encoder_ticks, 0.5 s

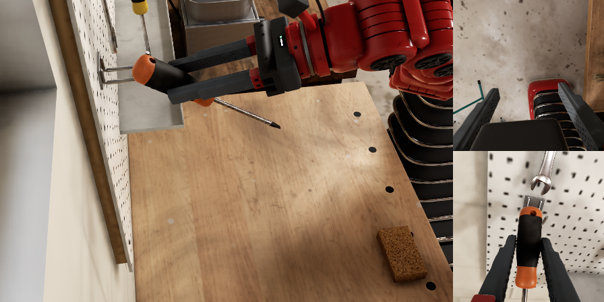R joints 73 30 -22 14 -63 -31 -156, 430 -787 1441, -12 -95 -30, -99 9 12, 33. L joints 49 34 -31 6 13 -40 19, 655 168 1148, 0 0 -100, 0 -100 0, 80. Torso joints 772. Camera 956 -811 1895, -67 10 -74, 15 99 0
2874,2394,1796,2207,1334,1690,272,33,2600,2439,1696,2116,2198,1595,2268,80,772

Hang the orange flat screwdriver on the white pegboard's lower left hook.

2873,2389,1793,2209,1315,1694,274,23,2601,2439,1696,2116,2198,1594,2268,80,772
